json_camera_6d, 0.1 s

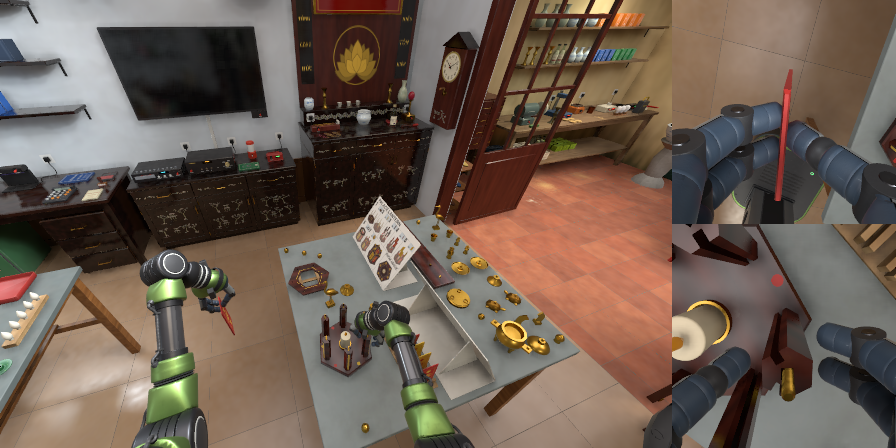R 111 409 939, 5 70 71, 94 21 -28, 40, tips 0 -29 146, 12 28 146, -12 28 146. L -349 242 788, -7 70 71, 89 -28 36, 0, tips 0 8 145, 12 -8 146, -12 -7 147. Base. Head -6 38. Camera 1841, 0 -79 -62
{"right": {"position": [0.111, 0.409, 0.939], "rotation": [0.348, -0.681, 0.645, 0.936, 0.213, -0.280], "gripper": 0.040, "thumb": [0.000, -0.029, 0.146], "index": [0.012, 0.028, 0.146], "middle": [-0.012, 0.028, 0.146]}, "left": {"position": [-0.349, 0.242, 0.788], "rotation": [-0.453, -0.653, 0.607, 0.889, -0.278, 0.364], "gripper": 0.000, "thumb": [0.000, 0.008, 0.145], "index": [0.012, -0.008, 0.146], "middle": [-0.012, -0.007, 0.147]}, "base": [0.000, 0.000, 0.000], "head": [-0.110, 0.660]}

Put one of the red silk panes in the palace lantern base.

{"right": {"position": [0.111, 0.400, 0.932], "rotation": [0.348, -0.681, 0.645, 0.936, 0.213, -0.280], "gripper": 0.041, "thumb": [0.000, -0.029, 0.146], "index": [0.012, 0.028, 0.146], "middle": [-0.012, 0.028, 0.146]}, "left": {"position": [-0.349, 0.242, 0.788], "rotation": [-0.453, -0.653, 0.607, 0.889, -0.278, 0.364], "gripper": 0.000, "thumb": [0.000, -0.006, 0.139], "index": [0.012, 0.006, 0.139], "middle": [-0.012, 0.008, 0.139]}, "base": [0.000, 0.000, 0.000], "head": [-0.110, 0.660]}
